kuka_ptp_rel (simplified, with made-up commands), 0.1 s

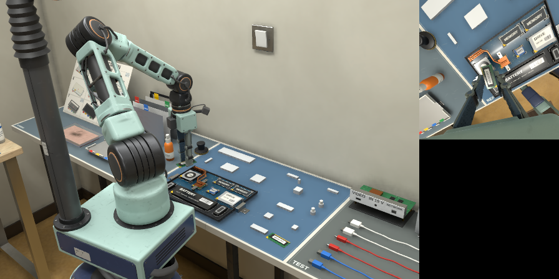R joints -64 48 -56 111 53 51 9, 457 171 882, 0 0 -100, -49 -87 -1, 29. Torso joints 361. Base. Camera -665 -659 1655, 75 49 -45, 52 -85 -6

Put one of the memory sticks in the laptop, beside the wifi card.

PTP_REL {A1 0.66, A2 0.99, A3 -1.81, A4 0.80, A5 1.83, A6 0.35, A7 6.26}
GRIP(23.0)
